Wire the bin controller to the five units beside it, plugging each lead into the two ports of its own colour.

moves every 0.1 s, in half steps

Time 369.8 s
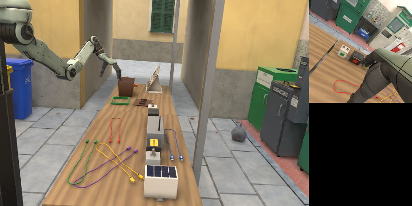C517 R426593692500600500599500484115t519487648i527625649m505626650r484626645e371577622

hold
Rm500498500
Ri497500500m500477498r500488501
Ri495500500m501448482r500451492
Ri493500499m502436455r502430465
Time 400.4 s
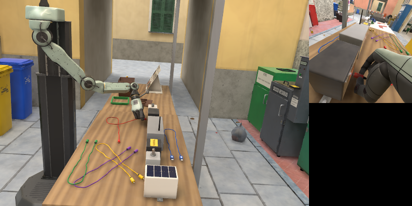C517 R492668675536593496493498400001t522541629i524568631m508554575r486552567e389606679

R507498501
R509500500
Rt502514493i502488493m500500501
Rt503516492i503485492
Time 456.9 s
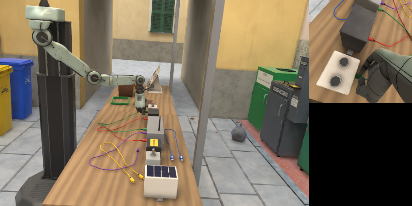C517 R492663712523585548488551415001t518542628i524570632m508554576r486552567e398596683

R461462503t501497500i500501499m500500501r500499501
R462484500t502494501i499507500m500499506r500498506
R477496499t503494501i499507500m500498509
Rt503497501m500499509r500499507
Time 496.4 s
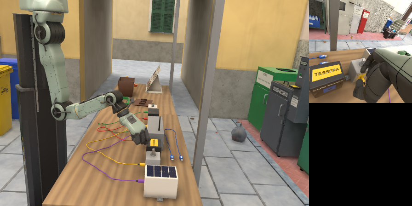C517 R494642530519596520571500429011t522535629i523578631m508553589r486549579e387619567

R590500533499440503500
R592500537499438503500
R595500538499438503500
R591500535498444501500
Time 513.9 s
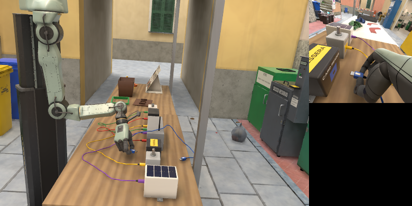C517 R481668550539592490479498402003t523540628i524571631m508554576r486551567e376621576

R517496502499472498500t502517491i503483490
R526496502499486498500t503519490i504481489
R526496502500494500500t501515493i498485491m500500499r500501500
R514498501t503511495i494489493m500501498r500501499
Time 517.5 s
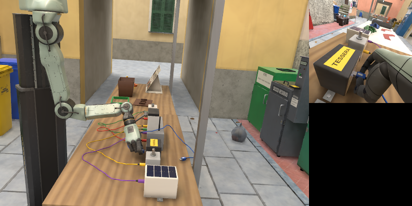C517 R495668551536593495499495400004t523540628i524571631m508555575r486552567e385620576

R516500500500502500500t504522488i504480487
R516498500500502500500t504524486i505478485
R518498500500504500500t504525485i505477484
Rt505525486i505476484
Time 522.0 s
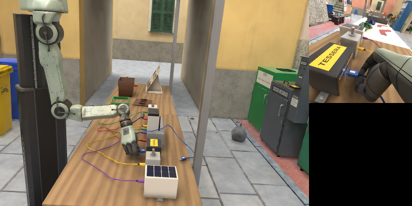C517 R490670549540591496492499400000t523544628i525562630m508553586r486548576e380621576

R500500500m500500496r500500497
Rt500508497m500500496r500500497
R501498502t501508497m500500496r500501497
R500494504i502493496m500500496r500501497
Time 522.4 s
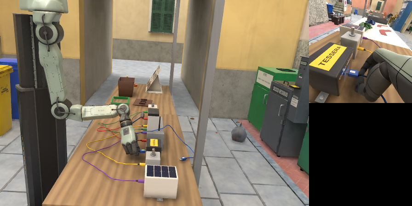C517 R490670550540591496492499400000t522544628i525562630m509553581r486549572e380621576

R501492506t501508496m500500496r500501497
R504492507t501509496i501491495m500501497r500501497
R509494504t501511495i501490494
R514496504t501512494i502489493m500501499r500501498
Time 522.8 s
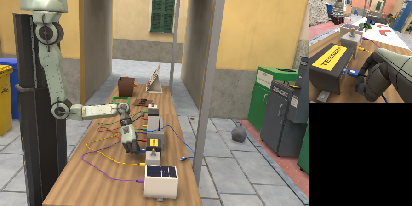C517 R490669551540591495492499400000t522545628i525563630m509553577r486550569e381621576

R517496502t502513493i503487492r500502499
R522496502t502514493
R526496502
R530498502500498500500
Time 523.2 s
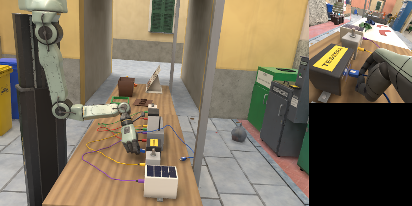C517 R491669550540591495492499400000t522546627i525563630m509554576r486552567e382620576

R531498504
hold
hold
R510496502500500500500t504512494
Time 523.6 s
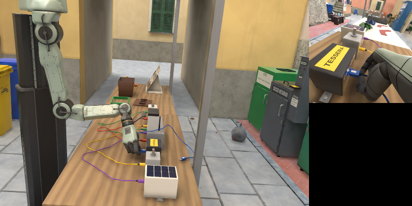C517 R492669550540591495492499400000t520547627i525563630m509554576r486552567e383620576

R497496499t503506497i502493496m500499503r500498503
R493488499499500503500t502495501i500506499m500497506r500499506
R491470500t501489503i498514500m499499512r500497509
R495436498501494502500t501488503i498514500m499500510r500499507
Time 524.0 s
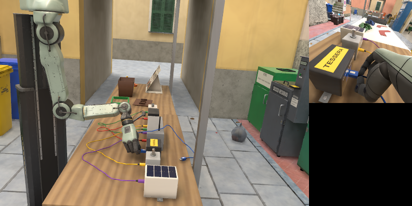C517 R492666550540592495491498400000t522542629i525570630m508551583r486550574e382620576

R501416497501486502500t500492500i498509501r500499506
R527406495499478503500t500498499i499502500
R558410494498470505500m500500501r500499502
R591436497498464505500
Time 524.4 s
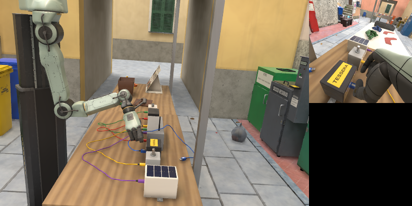C517 R497647550538592501508498400011t522535629i523578631m508552589r486549580e387620575

R611468495498462505500
R619488493498460505500
R622498494499460503500
R622500494498460501500
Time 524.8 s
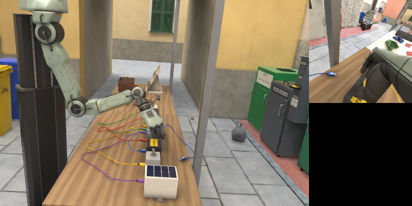C517 R519642549532594510534498406011t522535629i523578630m508552589r486548580e407614573

R619504493498462501500
R605518494498468501500
R590534495498472501500
R562560497497478499500
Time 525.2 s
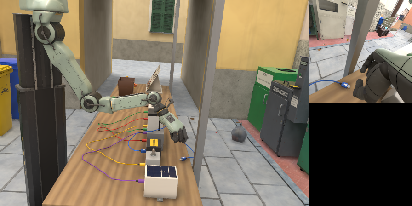C517 R546646548525595517560499420011t522535629i523578630m508552589r486548580e425604569

R527590499499486498500
R504594503501492497500
R496572502
R496546500
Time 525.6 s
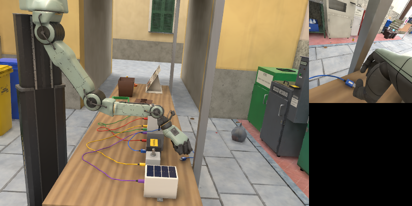C517 R550663548524595519566498425011t522535629i523578630m508552589r486548580e428602567

hold
R498504501
hold
hold
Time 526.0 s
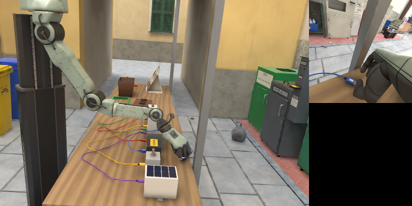C517 R550666548525595519566498425011t522535629i523578630m508552589r486548580e428603567

R502504504500504500500
R506512511503512496500
R512518518505522493500
R516524526507528492500
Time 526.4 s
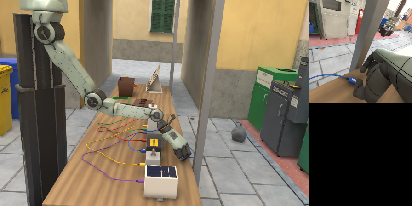C517 R551668550529594518559498419011t522535629i523578630m508552589r486548580e429602569

R515530524507526492500
R512536518503518494500
R509534509503510496500
R505528502
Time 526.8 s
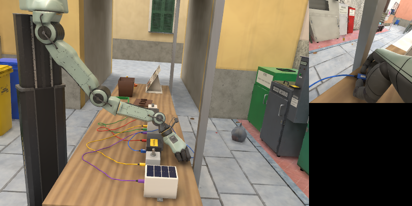C517 R555675554536592517546498411011t522535629i523578630m508552589r486548580e435597572

R500518500
R500506500
hold
hold
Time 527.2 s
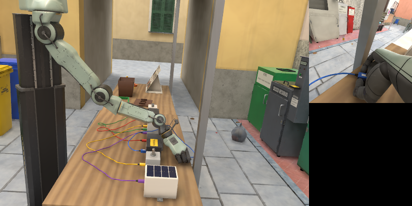C517 R555677554536591517546499411010t522536628i523578630m508552589r486548580e437595572

Rt500501500i500498500
R497506499t500504500i501495500
hold
Ri501495500
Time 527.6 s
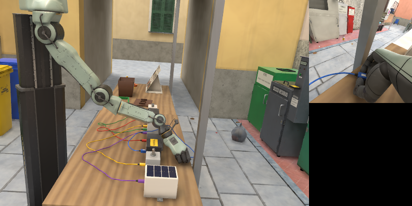C517 R555677554536591517546499411006t523538628i524574631m508552589r486548580e437596572

Ri500495500
Rt499497501i499500500
Rt499499500i500499499m500500499r500500499
Rt500501499i501498498m500500496r500500496
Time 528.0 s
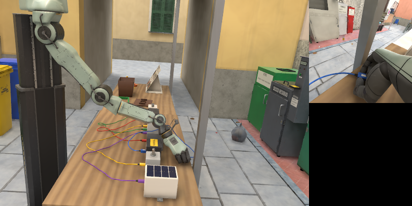C517 R555677554536591517546499411005t523538628i524572630m508552589r486548579e437596572

hold
Rt500502500i501496499m500500496r500500496
Ri500497499m500500496r500500497
Rm500500496r500500497
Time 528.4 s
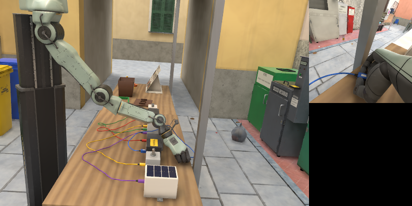C517 R555677554536591517546499411004t523539627i524571630m508552583r486548574e437596572

Rt499503500i500497499m500500496r500501497
R497502499t500506499i501494498
R493492499t500513495i502488494m500501498r500501498
R488480499t502520490i504481489r500501498
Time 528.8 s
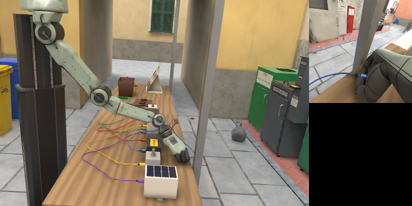C517 R554676554536592517546499411003t523540628i524571631m508553580r486549571e435597572

R483470502t501516492i503484491m500501497r500501498
R479470502t501511495i502488494m500500497r500501497
R485482501t501510495i502489494m500501497
Rt501512494i503487493r500501498
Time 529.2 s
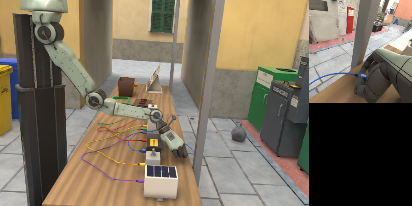C517 R551671555536592517546498411003t523540628i524571631m508554576r486551568e429602573

Rt501511495r500501499
Rt501509496i502490495
hold
hold
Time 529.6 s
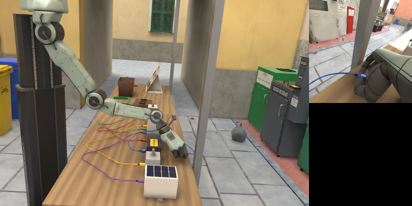C517 R551671555536592517546499411004t523540628i525571631m508554576r486552567e429602573

R500498500
R500490500e500490500
R500476500e500476500
R500462500e500464500
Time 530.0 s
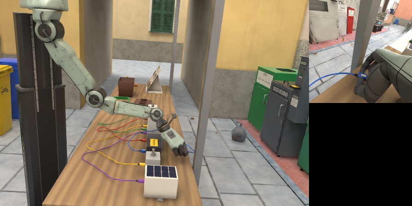C517 R551667555536592517546499411004t523540628i525571631m508554576r486552567e428600573

R498450501e498462501
R498448501e496462502
R500458500e500460500
R502462499e500460500
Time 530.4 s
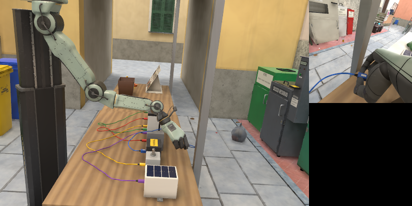C517 R551657555536592517546498411004t523540628i525571631m508554576r486552567e428591573

R502462499e500460500
R500462500e500460500
R498462501e500460500
R498468501e501460502
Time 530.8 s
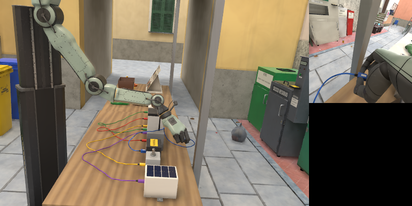C517 R551648555536592517546498411004t523540628i525571631m508554576r486552567e428582573

R500480500e503464501
hold
hold
R499500498
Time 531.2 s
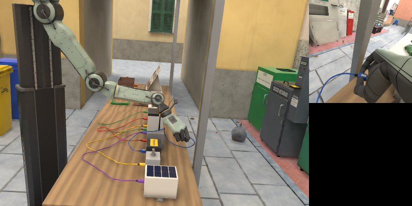C517 R551647555536592517546499411004t523540628i525571631m508554576r486552567e429577573

hold
hold
R474492502
R448486505500496500500
